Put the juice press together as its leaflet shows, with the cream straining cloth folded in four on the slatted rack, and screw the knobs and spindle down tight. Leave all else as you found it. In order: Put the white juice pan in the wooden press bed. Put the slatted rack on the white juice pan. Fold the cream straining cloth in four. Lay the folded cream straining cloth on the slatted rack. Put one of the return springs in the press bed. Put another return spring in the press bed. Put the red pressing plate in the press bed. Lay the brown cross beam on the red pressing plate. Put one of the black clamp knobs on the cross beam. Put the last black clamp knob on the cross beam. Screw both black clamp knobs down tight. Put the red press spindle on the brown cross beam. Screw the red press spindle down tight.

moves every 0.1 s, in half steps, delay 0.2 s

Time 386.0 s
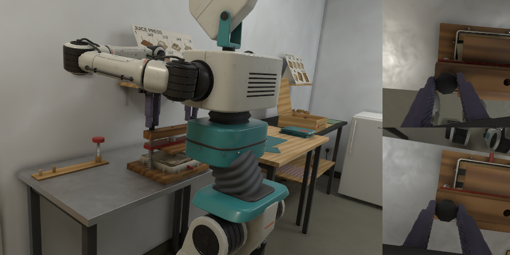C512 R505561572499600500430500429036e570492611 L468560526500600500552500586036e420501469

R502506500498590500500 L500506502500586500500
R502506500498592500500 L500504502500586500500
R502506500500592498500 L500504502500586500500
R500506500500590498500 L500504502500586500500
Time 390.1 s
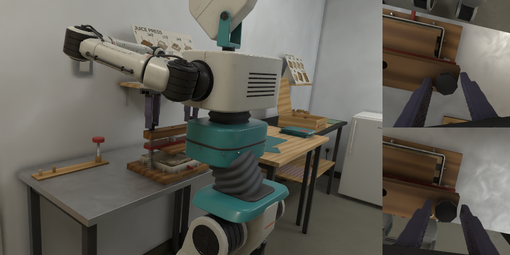C512 R506561572500600500540500592049e568505612 L468561526500600500487500401049e422489467

R500500500502484500500 L500500500500486500463
R500500500502568500500 L500500500500570500500
R500500500500604500490 L500500500500606500500
R500500502500610500490 L500500500500612500500e497514504
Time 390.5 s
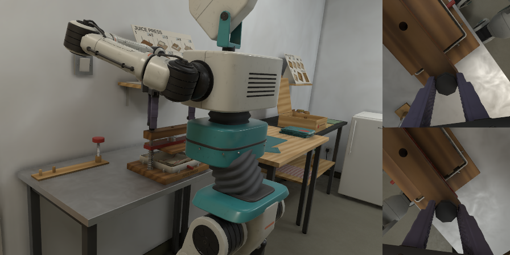C512 R506561572500600500498500600037e568505612 L468561526500600500529500404036e422488467

R500500502500610500490 L500500500500612500500
R500500502500612500500e502486498 L500500500500612500500
R500500502500612500500 L500500500500610500500
R500500502500610500500 L500500500500612500500
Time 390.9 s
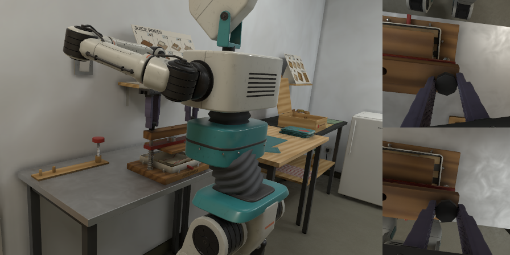C512 R506561572500600500579500561036e568503612 L468561526500600500440500420036e421492467

R500500502500610498500 L500500500500612500500
R500500502500610500500e502486498 L500500500500612500500
R502500502500610500500 L500500500500612500500
R502500502500610498500 L500500500500612500500
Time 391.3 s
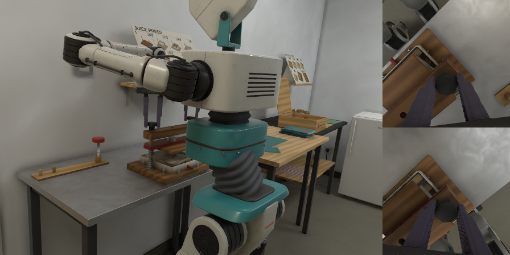C512 R505561572500600500598500481036e569500612 L468561526500600500400500493036e420497468

R502500502500610498500 L500500500500612500500e500510502
R502500502500612500500e503484496 L500500500500612500500
R502500502500612500500 L500500500500612500500
R502500500500610498500 L500500500500612500500
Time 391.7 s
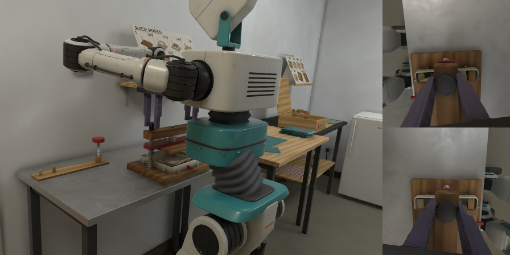C512 R505561572500600500559500420036e569499612 L468561526500600500423500564036e420499468

R502500500500610498500 L500500500500612500500
R502500500500610500500 L500500500500612500500e500508502
R502500500500610500500e503482496 L500500500500612500500
R502500500500610500500 L500500500500610500500
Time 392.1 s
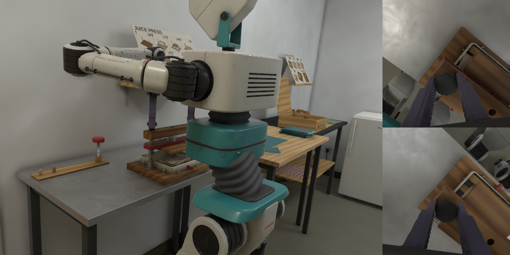C512 R505562572500600500478500402036e569497612 L468561526500600500499500600036e420502469

R502500500500610500500 L500500500500610500500
R502500500500610500500 L500500500500612500500
R502500500500610500500 L500500500500612500500
R500500500500610500513e503484496 L500500500500612500513
